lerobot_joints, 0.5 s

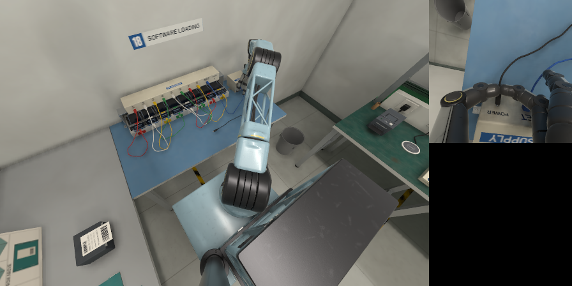R joints 48 71 9 43 -13 76 -138, 675 -640 849, -14 6 -99, -13 99 7, 0, tips 0 -12 158, 30 95 176, 0 7 161, -30 95 176. Torso joints 494. Base. Camera -5 163 1631, 44 -31 -85, -57 -82 0
{"j1.pos": 48.3, "j2.pos": 70.6, "j3.pos": 9.3, "j4.pos": 42.5, "j5.pos": -12.5, "j6.pos": 75.6, "j7.pos": -138.3, "grip.pos": 0, "thumb_x.pos": 0.0, "thumb_y.pos": -12.4, "thumb_z.pos": 158.5, "index_x.pos": 30.3, "index_y.pos": 94.6, "index_z.pos": 176.3, "middle_x.pos": 0.0, "middle_y.pos": 7.3, "middle_z.pos": 161.0, "ring_x.pos": -30.3, "ring_y.pos": 94.5, "ring_z.pos": 176.0, "t1.pos": 494.2, "forward.pos": 0.0, "left.pos": 0.0, "turn_left.pos": 0.0}

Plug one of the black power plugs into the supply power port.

{"j1.pos": 47.5, "j2.pos": 71.1, "j3.pos": 9.6, "j4.pos": 41.5, "j5.pos": -12.8, "j6.pos": 75.6, "j7.pos": -139.4, "grip.pos": 0, "thumb_x.pos": 0.0, "thumb_y.pos": 2.0, "thumb_z.pos": 148.8, "index_x.pos": 30.3, "index_y.pos": 94.3, "index_z.pos": 176.5, "middle_x.pos": 0.0, "middle_y.pos": -16.6, "middle_z.pos": 143.7, "ring_x.pos": -30.3, "ring_y.pos": 94.2, "ring_z.pos": 176.1, "t1.pos": 494.1, "forward.pos": 0.0, "left.pos": 0.0, "turn_left.pos": 0.0}
